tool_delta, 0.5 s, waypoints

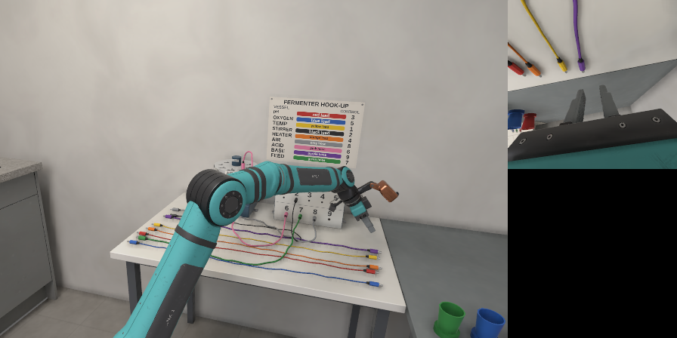R 460 550 1094, 60 80 -4, 13 -4 99, 27. Camera 652, 1 30 95, 100 -4 0

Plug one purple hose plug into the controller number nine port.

R538484572514490509500
